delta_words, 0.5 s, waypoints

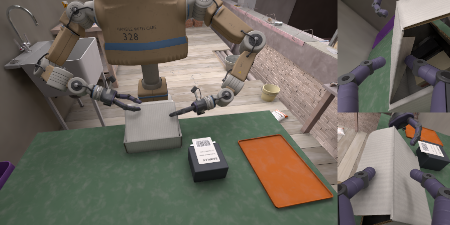R -154 449 564, 91 41 -2, 10 -25 -96, 53, tips 0 -36 147, 0 33 147. L -9 485 534, -96 14 -26, -9 70 71, 28, tips 0 25 145, 0 -20 145. Base. Camera 615, -3 66 75, 100 5 0

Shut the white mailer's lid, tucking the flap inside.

R right 1 down 8 away 7 tipnear 4 tipright 1 close 3t500502499i500499500 L right 83 up 10 near 22 tipaway 3 cw 4 tipright 5 open 32t500515501i500481501 B500500500
